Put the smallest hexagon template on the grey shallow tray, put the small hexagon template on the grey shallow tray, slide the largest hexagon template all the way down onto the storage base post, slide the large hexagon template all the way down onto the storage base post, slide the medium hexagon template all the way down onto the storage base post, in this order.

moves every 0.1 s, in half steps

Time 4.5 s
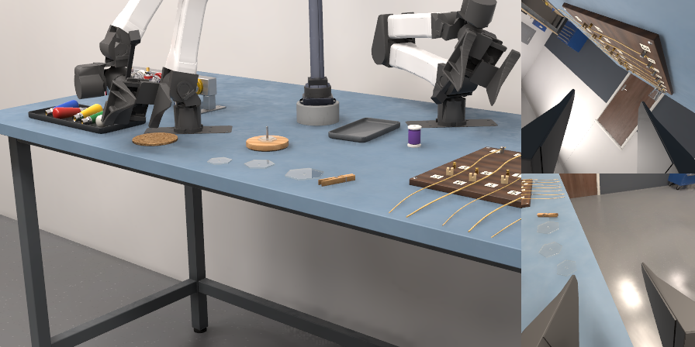C516 R442584676543533416414487450075 L605586680495531405591541509075

hold
R506500502498494506500
R516502502496486514500
R520502505491480520500
R524502507489476526460
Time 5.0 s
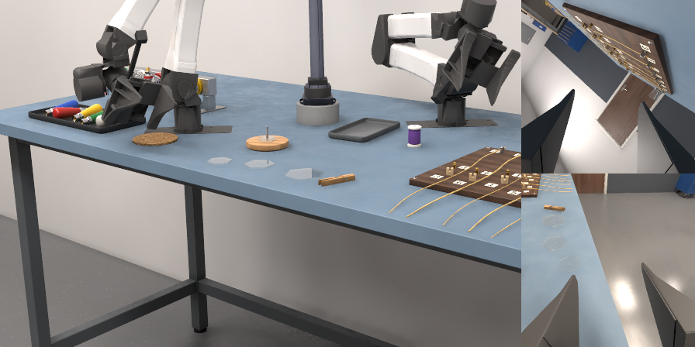C516 R445585677548534419421477443075 L605586680495531405591541509075

R526502507487474528460
R528500507487472530463
R528500507487472530500
R526500507485474530500
R528500507485472532500
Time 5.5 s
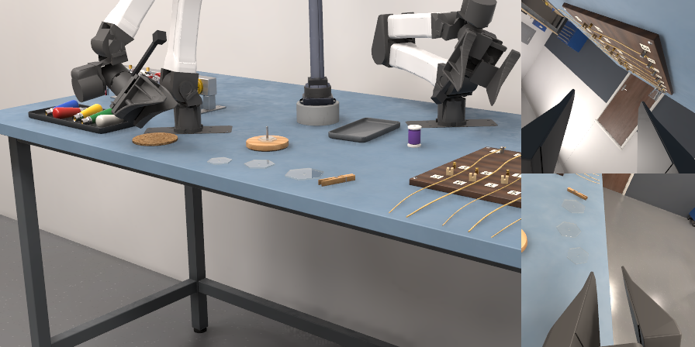C516 R452585678556538427444452432032 L605586680495531405591541509075

R528500507485472532500
R528500507485472532500
R528502507487474530500
R528502507487474530500
R528500507487472530500
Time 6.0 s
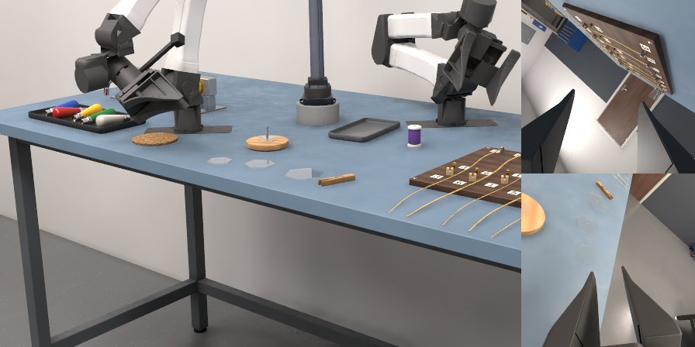C516 R459585680562544435474434430032 L605586680495531405591541509075

R526500505485472532500
R526502505485474532500
R526502505485474530500
R526502505485474530500
R528502505485474532500
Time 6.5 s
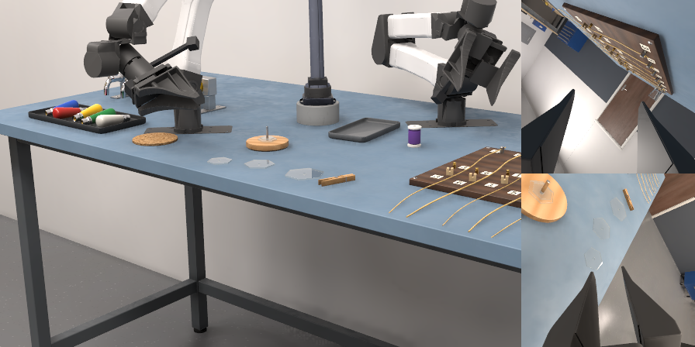C516 R466585682564553444508423437032 L605586680495531405591541509075

R528502505485474532500
R526502505485474532500
R526502505485474532500
R528500505485474530500
R530500505485472530500
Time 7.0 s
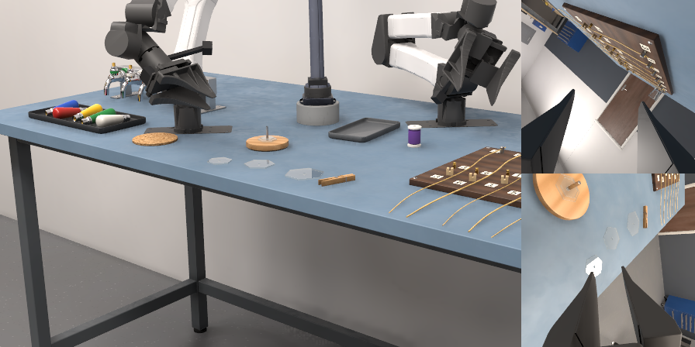C516 R473586683561562451540422451032 L605586680495531405591541509075

R528502505485472532500
R528502505483474532500
R528502503483474530500
R528500503483474530500
R528502503485474530500
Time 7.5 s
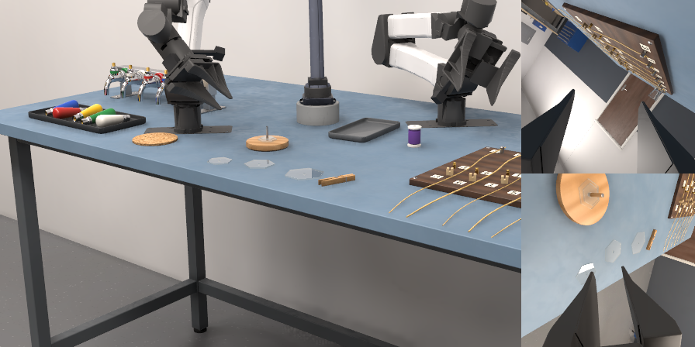C516 R480587685555571456567431473032 L605586680495531405591541509075

R528502505485474530500
R528502505485474530500
R530502505483474530500
R530504505483474530500
R530504505485474530500
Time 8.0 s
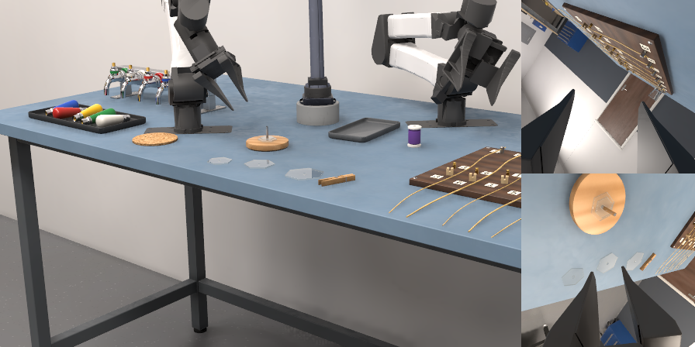C516 R487589687546579459585448497032 L605586680495531405591541509075

R530506503485474530500
R530506503485474530500
R530508505485474530500
R530506505485474530500
R530508505485474530500
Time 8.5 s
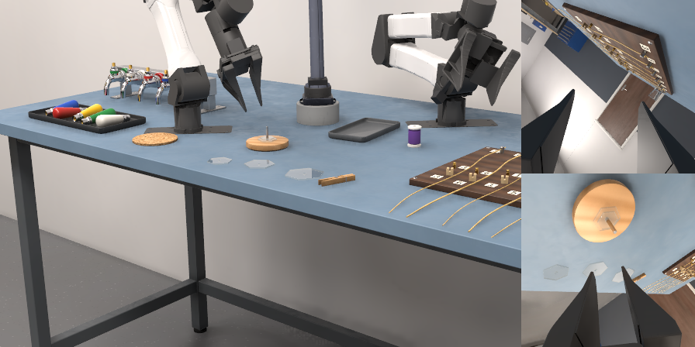C516 R495591689535584459593472521032 L605586680495531405591541509075

R532510505485472528500
R530512505485472528500
R528514505485474530500
R522518505487478526500
R514522504489482520500
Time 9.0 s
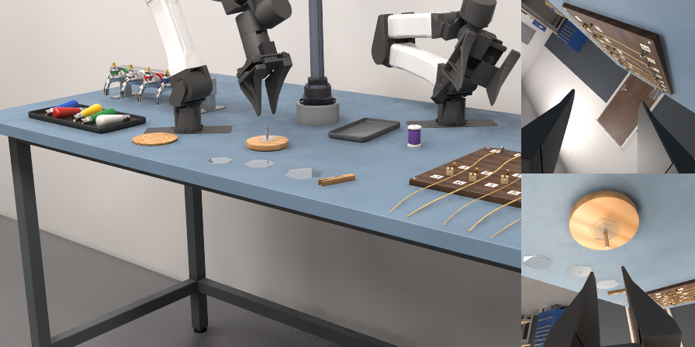C516 R501595691524587456590496543032 L605586680495531405591541509075

R506516502494488512500
hold
hold
hold
R500518502502504498500
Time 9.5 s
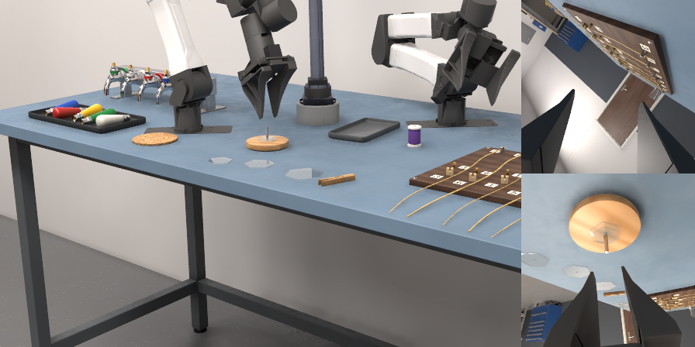C516 R501596691523586455589500546032 L605586680495531405591541509075

R500532502504510496500
R500544506506510496500
R500542504504508496500
R500538504502506496500
R500532502
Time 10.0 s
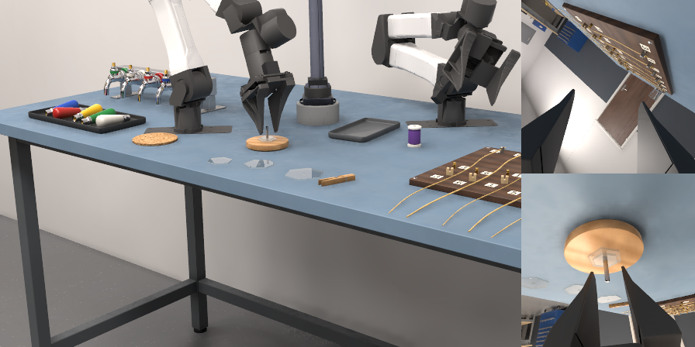C516 R501605692523587456592496540032 L605586680495531405591541509075

R500526502
R500520502
hold
hold
R498510504502500500489
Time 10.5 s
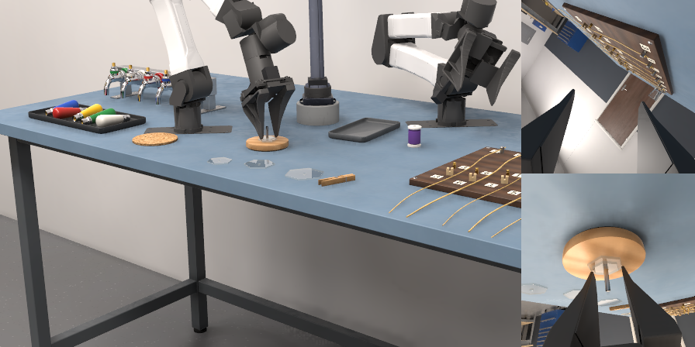C516 R502607692523587456592496540032 L605586680495531405591541509075

hold
hold
R498512504
hold
R498512504504500502495
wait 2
R498492502502500500500
R500472502500500500500
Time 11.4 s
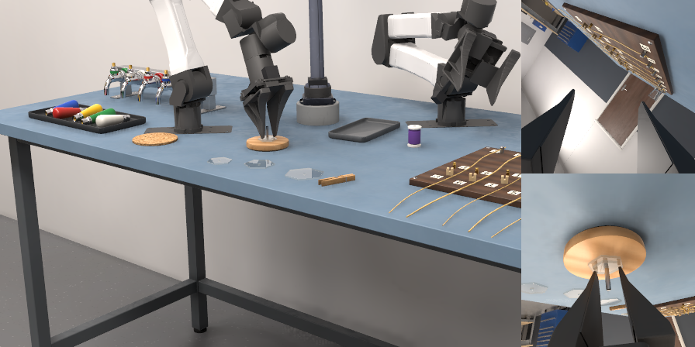C516 R501606692523587456592496540025 L605586680495531405591541509075

R502452500
R506442500500498498500
R534446515500490500500
R565456532500480500500
R595470545498468498500
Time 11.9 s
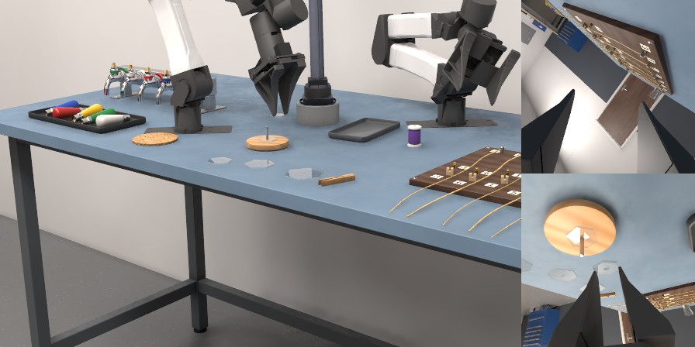C516 R510595696527587458587496548025 L605586680495531405591541509075

R607484551498464498500
R613496557500460500500
R612502559502458500500
R608508559502458500500
R610514561500458500500
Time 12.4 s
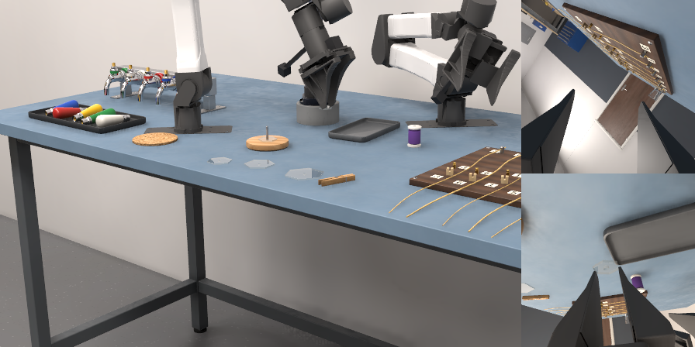C516 R536595710540587470566495575025 L605586680495531405591541509075

R608524559500458500500
R599534553500460500500
R575548542502460500500
R551558533502458500500
R526554515502460500500
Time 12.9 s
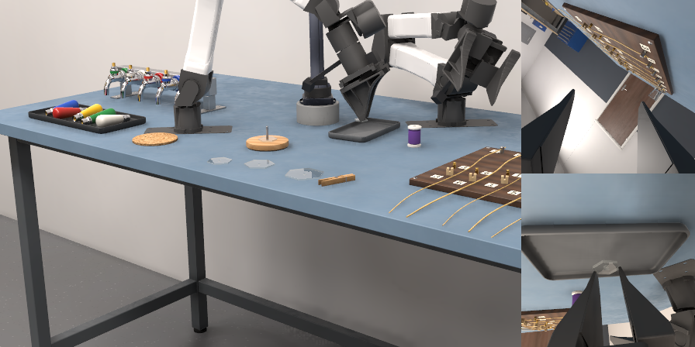C516 R555605720548587485538495592025 L605586680495531405591541509075

R512546500500464500500
R502534500500470500500
R498524500500478500500
R498514500
R496512500502494502500
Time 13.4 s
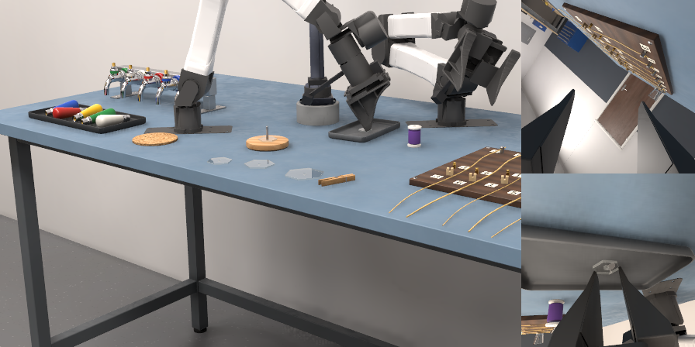C516 R556609720551586494520495598025 L605586680495531405591541509075

R494512500502498504500
hold
R494512500500500504510
R498506500500500502500
R500500498
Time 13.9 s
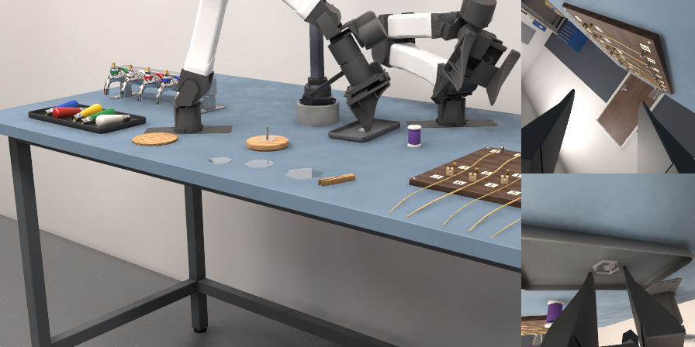C516 R557609720551586495519495598035 L605586680495531405591541509075

R500500498500500500500
R500500498
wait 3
R500500500500500500500
hold
hold
R502486498
R498470498
R482450492
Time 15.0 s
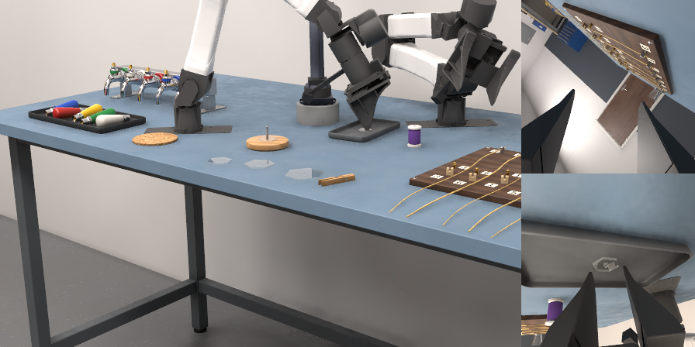C516 R556607719551586495519494598035 L605586680495531405591541509075

R462438481500498498513
R437442468500498498500
R417454464500496500500
R403474461
R399484461500496502500
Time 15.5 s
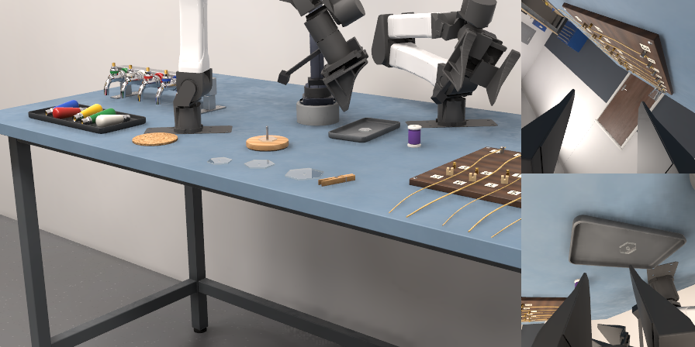C516 R541595712551586495517495598048 L605586680495531405591541509075

R399490459500496502500
R399492459500496502500
R401498459500496500500
R405502461500496500500
R413508464502496500500
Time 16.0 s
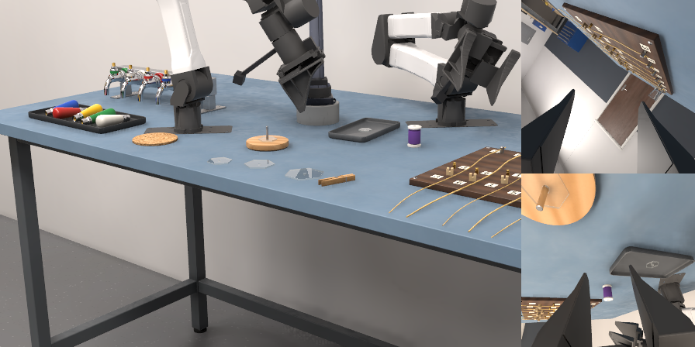C516 R517594701551586496515496599048 L605586680495531405591541509075

R423510470502496500500
R437514476500496500500
R452516483500496500500
R470518487500496500500
R486516494
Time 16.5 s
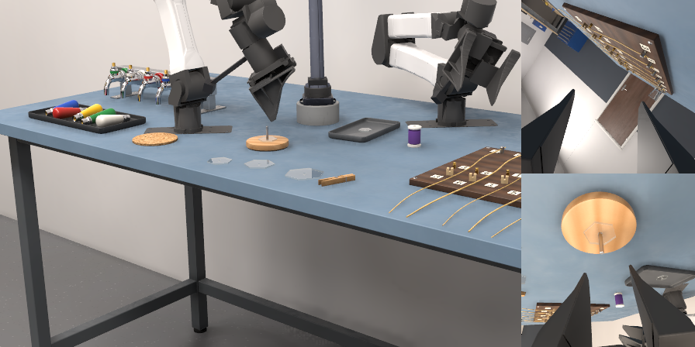C516 R503597694551586497511496599048 L605586680495531405591541509075

R494512498
hold
R500504500
hold
R500504500
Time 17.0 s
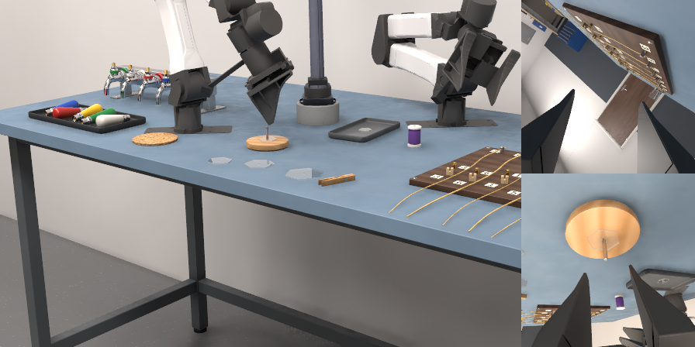C516 R503599694551586497511496599048 L605586680495531405591541509075

R498514500500496500500
R498526502502494500500
R498536502502492500500
R500538502502492500500
R500532502
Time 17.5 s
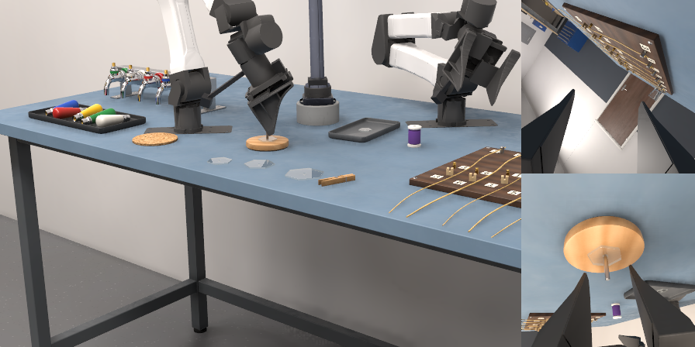C516 R502605694550586501506496600048 L605586680495531405591541509075

R502526502500496498500
R502520502
R500518502
R498512500502500500500
R500510502502500500482
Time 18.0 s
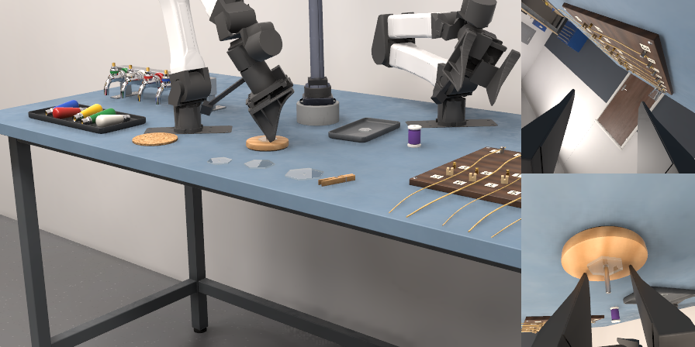C516 R503608694551586501505496600046 L605586680495531405591541509075

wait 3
R496510502
R496510502502500502495
hold
hold
R500490502500500500500
R500468500
R500448496
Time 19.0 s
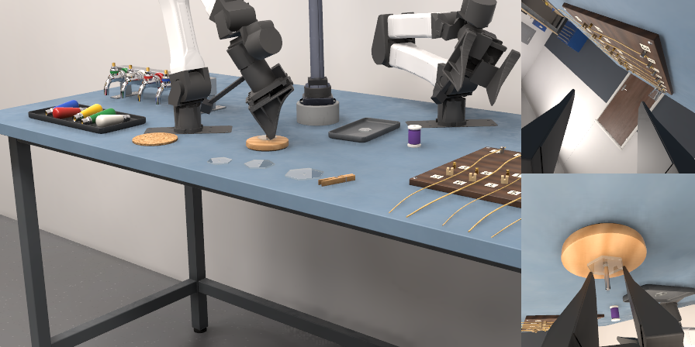C516 R503606694551586501505495600034 L605586680495531405591541509075

R508438498
R532444509
R560456518498502500500
R585470528498502500500
R597482531498504500500
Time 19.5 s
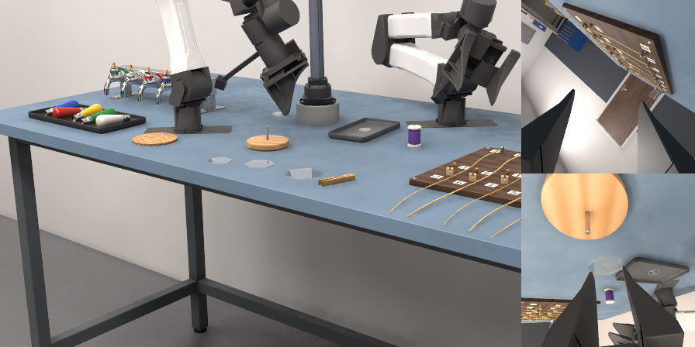C516 R513594698552586500506496600034 L605586680495531405591541509075

R603494535500504500500
R605504535500504500500
R603512535
R601520533498502498500
R595530533500504498500
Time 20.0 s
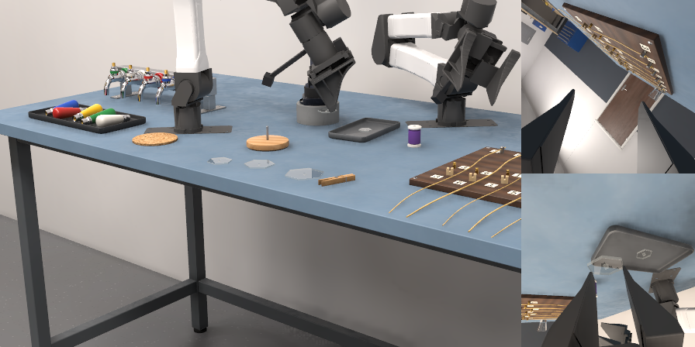C516 R538596706552585499509496600034 L605586680495531405591541509075

R581540528500504500500
R557552522500504502500
R534556515
R514550506500502502500
R504540502500504500500
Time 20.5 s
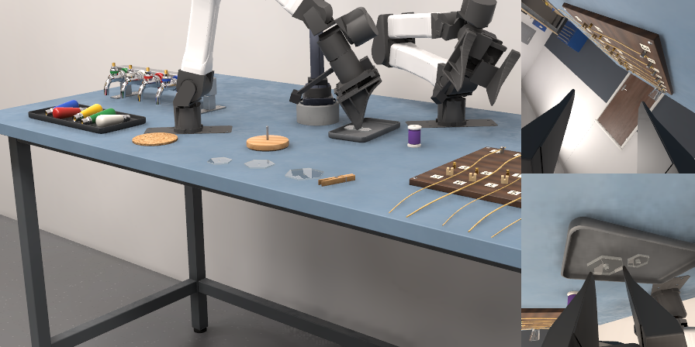C516 R550607711551586497511496599034 L605586680495531405591541509075

R498530500
R498520500500502502500
hold
R496512500
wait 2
R498506500500500502510
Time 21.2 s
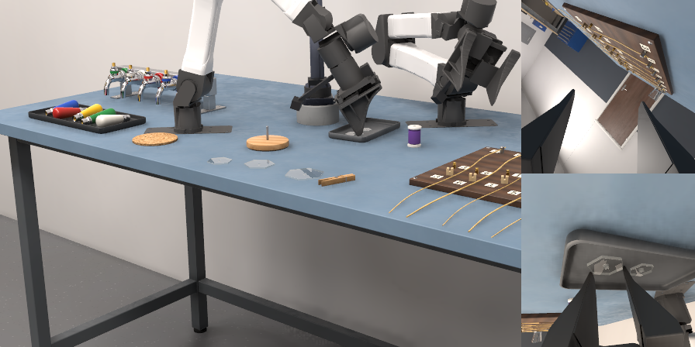C516 R551610711552585497513496599034 L605586680495531405591541509075

R500500498500500500500
R500500500
hold
R500500502
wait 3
R500486500
R500472496
R489460466500506498500
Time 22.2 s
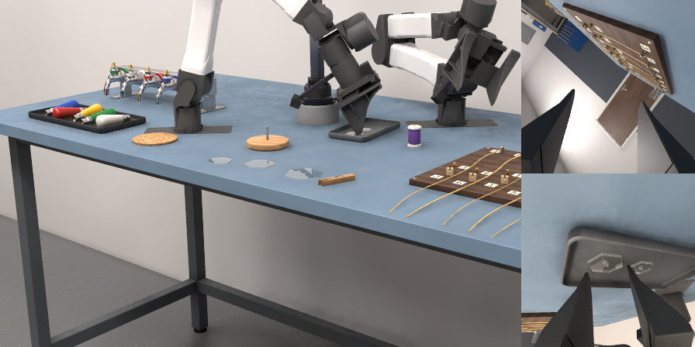C516 R550608710552586497513496599044 L605586680495531405591541509075

R478458437500514498531
R464466409500522500500
R461478401500524500500
R459488399502524500500
R459490397502524500500
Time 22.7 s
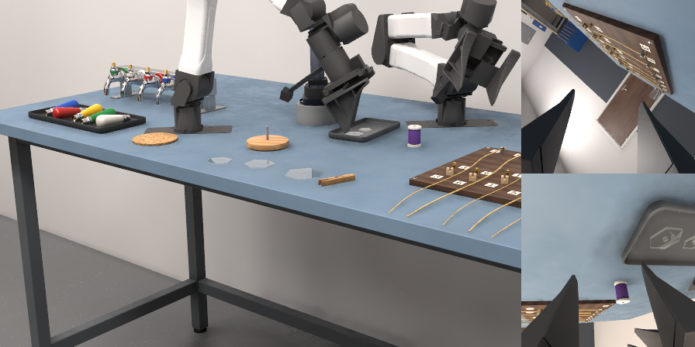C516 R542602690550586489529495595075 L605586680495531405591541509075

R459494393500524500500
R457500393500524500500
R455506397502526502500
R455506397504526502500
R455508397502526502500
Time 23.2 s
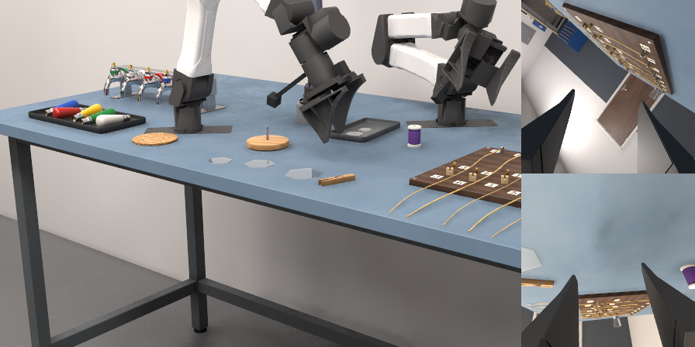C516 R532602664546586478549495587075 L605586680495531405591541509075

R455510397502526502500
R457512405502526502500
R458514409502528502500
R466516425500528502500
R474518439500528502500
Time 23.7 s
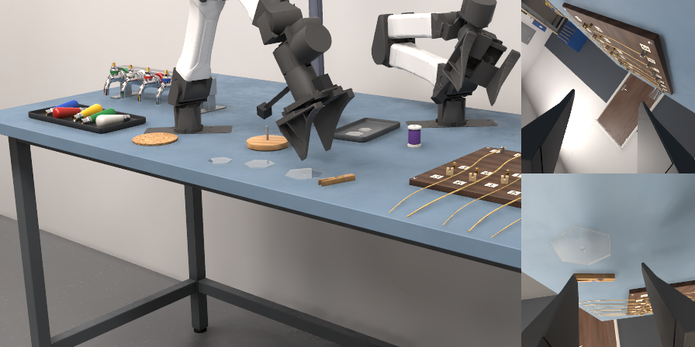C516 R523604641539586469568496573075 L605586680495531405591541509075

R481520461500522502500
R489520480500516500500
R494514490
hold
hold
